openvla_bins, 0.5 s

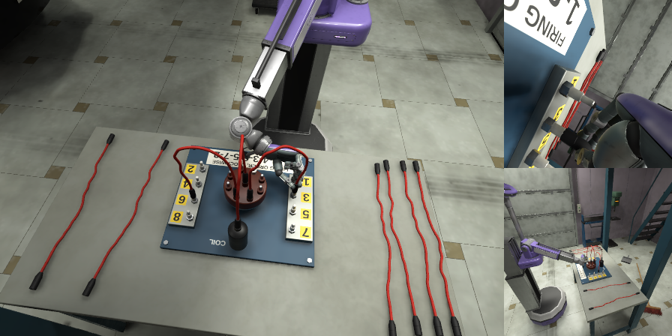R 129 47 874, 32 91 -26, 93 -24 28, 6, tips 15 36 121, 24 60 122, 5 54 123, -8 29 64, -17 31 57. Base. Camera 823, 2 -57 -82

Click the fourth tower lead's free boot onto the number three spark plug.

128 131 133 128 137 142 0 129 128 127 128 128 128 128 127 128 128 128 128 128 128 128 128 128 128
